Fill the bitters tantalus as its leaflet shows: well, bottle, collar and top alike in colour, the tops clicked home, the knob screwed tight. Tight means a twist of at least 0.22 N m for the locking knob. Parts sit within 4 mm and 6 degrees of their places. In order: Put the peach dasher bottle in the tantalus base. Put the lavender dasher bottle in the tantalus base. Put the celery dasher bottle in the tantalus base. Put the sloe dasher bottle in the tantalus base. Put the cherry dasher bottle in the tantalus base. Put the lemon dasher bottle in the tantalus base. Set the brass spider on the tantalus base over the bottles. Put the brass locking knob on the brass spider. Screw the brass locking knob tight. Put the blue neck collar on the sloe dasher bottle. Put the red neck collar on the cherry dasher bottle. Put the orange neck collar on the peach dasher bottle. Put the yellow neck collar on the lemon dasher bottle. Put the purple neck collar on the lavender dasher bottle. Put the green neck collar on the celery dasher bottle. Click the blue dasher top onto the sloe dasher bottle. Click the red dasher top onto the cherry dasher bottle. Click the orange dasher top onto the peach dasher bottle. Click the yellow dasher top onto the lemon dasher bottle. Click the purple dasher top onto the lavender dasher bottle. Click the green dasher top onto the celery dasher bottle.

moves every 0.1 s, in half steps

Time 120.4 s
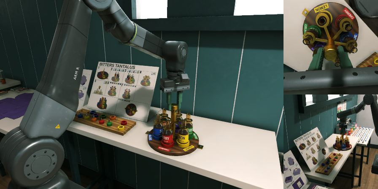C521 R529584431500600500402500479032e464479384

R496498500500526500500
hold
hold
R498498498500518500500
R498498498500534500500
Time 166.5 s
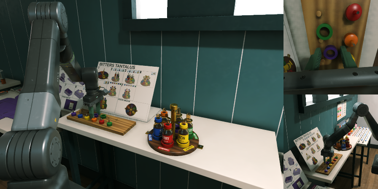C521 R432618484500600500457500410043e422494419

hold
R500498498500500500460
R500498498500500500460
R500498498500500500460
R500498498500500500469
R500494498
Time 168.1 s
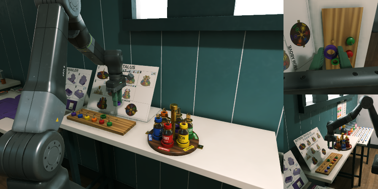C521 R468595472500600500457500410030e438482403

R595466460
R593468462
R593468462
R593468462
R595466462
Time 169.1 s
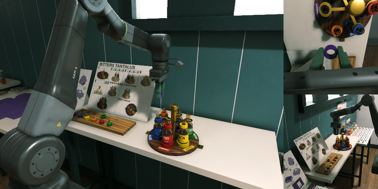C521 R519578451500600500457500410030e458480392

R591476464
R585482466
R564500472
R543514481
R521516489
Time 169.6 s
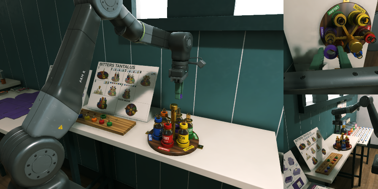C521 R537578444500600500457500410030e469484392

R506512496
hold
hold
hold
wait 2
R494500500
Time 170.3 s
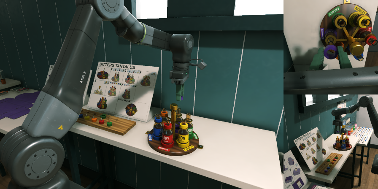C521 R538579444500600500457500410030e470485392

hold
hold
hold
R498522500
R498546500
R498552500
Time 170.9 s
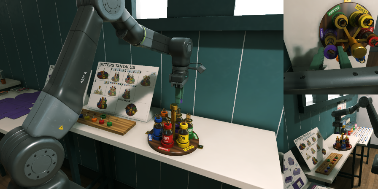C521 R537584444500600500457500410030e471486393

R498544500
R498534500
R498528498
R498524498
R498524498
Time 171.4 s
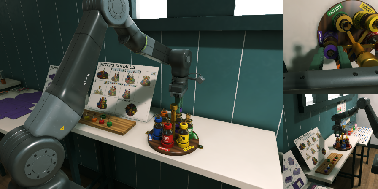C521 R537594445500600500457500410030e473489396

R498522500
R498516500
R498508500
hold
hold
R498498498500500500513
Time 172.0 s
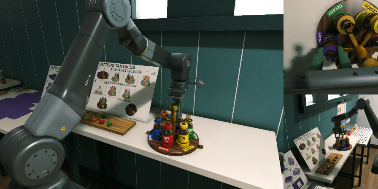C521 R537598445500600500457500410030e474490397

hold
hold
hold
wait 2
R496488502
R490468505
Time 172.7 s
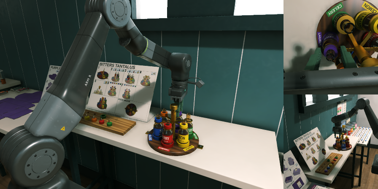C521 R537597445500600500457500410043e474490397

R473450514
R450440529
R427448537
R411472538
R403494536
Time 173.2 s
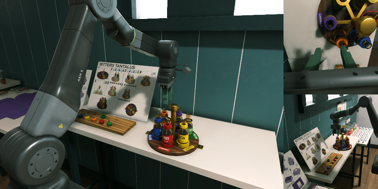C521 R522585452500600500457500410043e463484395

R402506533
R402514533
R402518533
R403520534
R404520532
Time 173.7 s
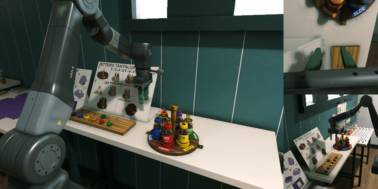C521 R496589462500600500457500410043e451481398

R404522532
R404522532
R404522532
R404522532
R406524532
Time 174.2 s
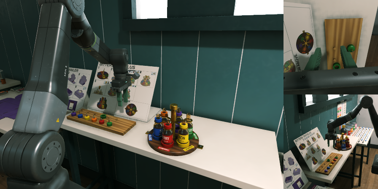C521 R470595471501600500457500410043e439482403

R406524530
R410526528
R416532526
R432536521
R453536515
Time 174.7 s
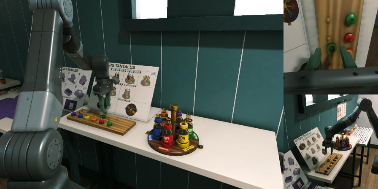C521 R446604479501600500457500410043e429486410

R474528506
R490518501
R498508498
R502502498
hold
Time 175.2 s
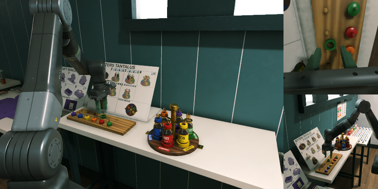C521 R443609481500600500457500410043e427489413

hold
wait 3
R502498496
hold
R502498496
hold
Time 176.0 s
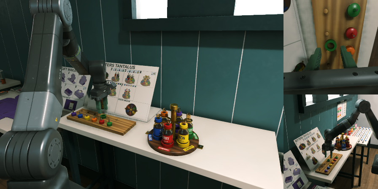C521 R443609480500600500457500410043e428489413

hold
R500522498
R500542498
R500544498
R500530496
R500514496
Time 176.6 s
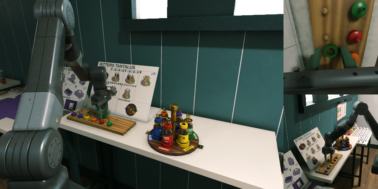C521 R443617480500600500457500410043e428492417

hold
hold
R500498498500500500460
R500498498500500500460
R500498498500500500460
R502498498502500500462
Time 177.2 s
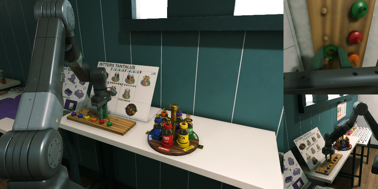C521 R443618480500600500457500410030e428493418

hold
hold
R500494498
R504474496
R513454493
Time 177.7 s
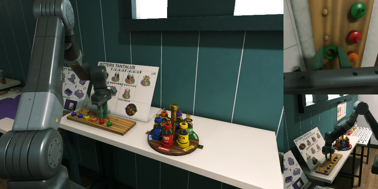C521 R444614480500600501457501410030e428491416

R538440479
R562436466
R581442459
R587452456498500500500
R589458454
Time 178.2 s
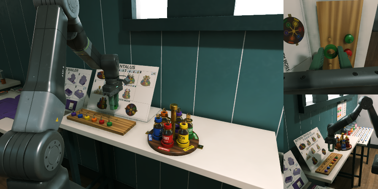C521 R463600471500600500457500410030e436483405

R589460454
R589460456
R591460454
R591460456
R589460454
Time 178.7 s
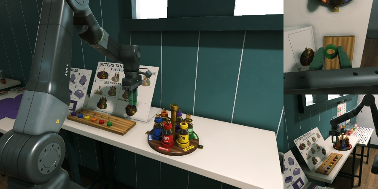C521 R488589459500600500457500410030e446479395

R589460454
R589460454
R589462456
R589462456
R591462454
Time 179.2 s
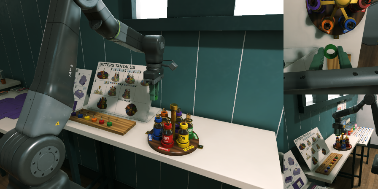C521 R513579447500600500457500410030e454477388

R591464454
R591472454
R591480452
R589492454
R583502458
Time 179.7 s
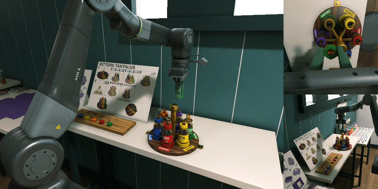C521 R535573436500600500457500410030e466480385

R562516466
R540524477
R519522489
R504514496
hold
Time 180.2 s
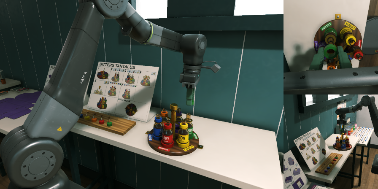C521 R546579431500600500457500410030e473483386

hold
hold
R498498498
hold
R496498500
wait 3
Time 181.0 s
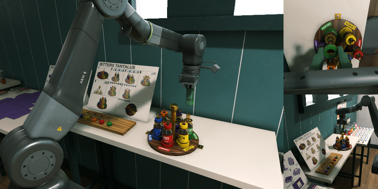C521 R545579431500600500457500410030e473483386

R496524500
R496546500
R496552500
R498542500
R496534498
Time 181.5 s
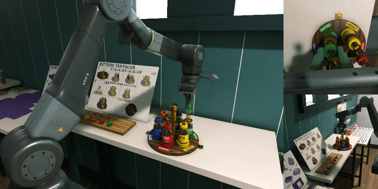C521 R545589431500600500457500410030e475486389

R498528498
R498526498
R498524500
R498520500
R498516500
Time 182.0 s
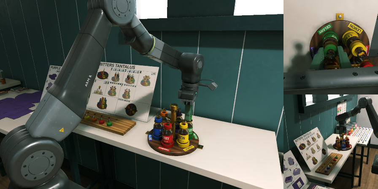C521 R545596431500600500457500410029e478488391

R498508498
hold
hold
R498498500500500500514
hold
hold
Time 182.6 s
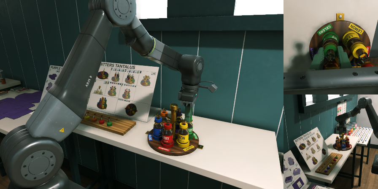C521 R545598431500600500457500410029e478489391

hold
hold
hold
R496486498
R494462496
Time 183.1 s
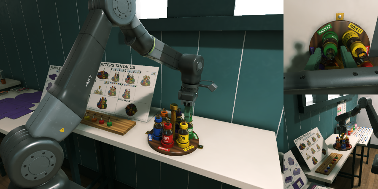C521 R545596431500600500457500410043e478488391

R487434491500500500477
R477414484
R457410487
R430424497
R411452514
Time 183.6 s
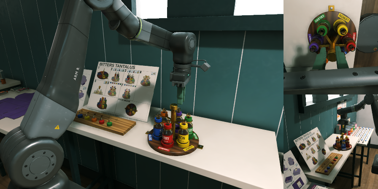C521 R533575429500600500457500410020e466479382

R402480529
R399500539
R399510541
R399514541
R399516543
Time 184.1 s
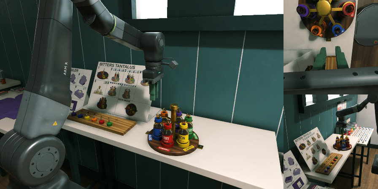C521 R506577440500600500457500410020e452474381

R401518543
R401520543
R401520541
R401518541
R401518543
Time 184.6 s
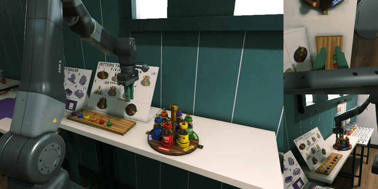C521 R479582452500600500457500410020e442473384

R403520543
R403520541
R403520541
R401518541
R401518541
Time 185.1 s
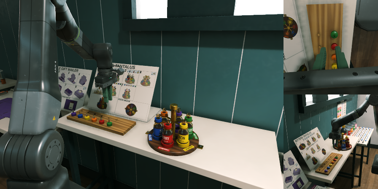C521 R453588464500600499457500410020e432475391

R403520543
R403520543
R403522541
R403522541
R407524540
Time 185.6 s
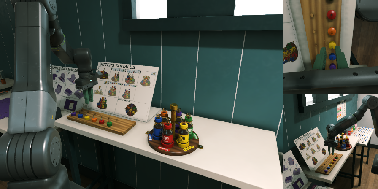C521 R426594476500600499457500410020e421480401

R411528538
R426532531
R448536523
R471530512
R490520503
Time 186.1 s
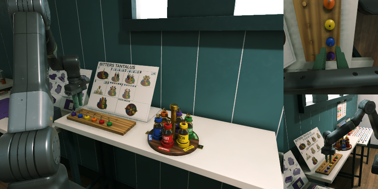C521 R411603483500600499457500410020e413488410

R498510498
hold
hold
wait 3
R504498496
hold
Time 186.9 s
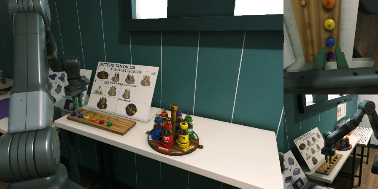C521 R411604483500600500457500410020e412488410

hold
hold
R500514498
R500532498
R500540498
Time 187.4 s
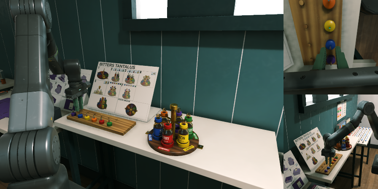C521 R411608483500600500457500410020e412490412

R500538498
R500528498
R500518498
hold
hold
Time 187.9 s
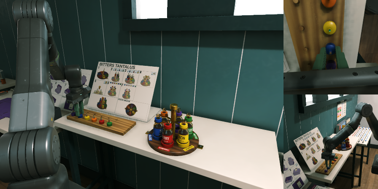C521 R411614483500600500457500410020e411493416

R502498498502500500480
hold
hold
hold
hold
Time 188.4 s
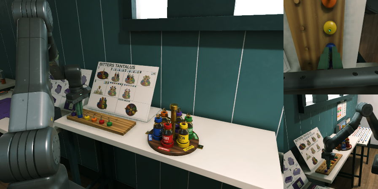C521 R411614484500600500457500410005e411492415

hold
R500496496
R502476496
R511452493
R531432482
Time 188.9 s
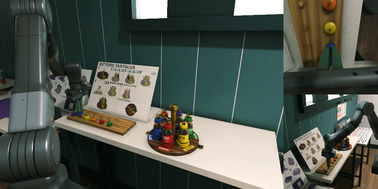C521 R412609483500600500457500410005e412490413

R554422472
R573430463
R583446458
R589460452
R592464450
